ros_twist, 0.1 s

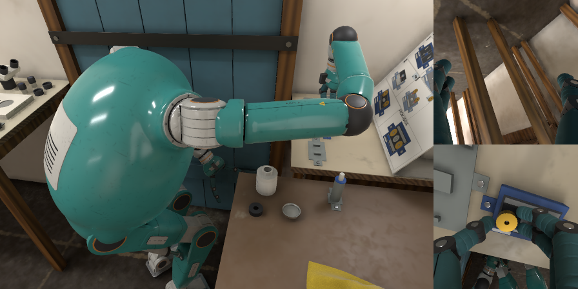R 590 -196 807, 0 2 -100, -40 -92 -1, 27, tips 0 -23 145, 12 21 147, -12 22 146. L 310 -29 457, 32 -62 -72, 92 2 40, 126, tips 0 75 145, 12 -74 147, -12 -74 147. Base. Camera -152 -727 1353, 39 67 -63, 84 -53 -5

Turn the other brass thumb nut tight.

right_twist: {linear: {x: -0.004, y: 0.001, z: 0.001}, angular: {x: 0.01, y: -0.01, z: 2.08}}
right_gripper: {position: 0.027}
right_thumb: {thumb_x: 0.000, thumb_y: 0.000, thumb_z: 0.000}
right_index: {index_x: 0.000, index_y: 0.000, index_z: 0.000}
right_middle: {middle_x: 0.000, middle_y: 0.000, middle_z: 0.000}
left_twist: {linear: {x: 0.000, y: 0.000, z: 0.000}, angular: {x: 0.00, y: 0.00, z: 0.00}}
left_gripper: {position: 0.126}
left_thumb: {thumb_x: 0.000, thumb_y: 0.000, thumb_z: 0.000}
left_index: {index_x: 0.000, index_y: 0.000, index_z: 0.000}
left_middle: {middle_x: 0.000, middle_y: 0.000, middle_z: 0.000}
cmd_vel: {linear: {x: 0.000, y: 0.000}, angular: {z: 0.00}}
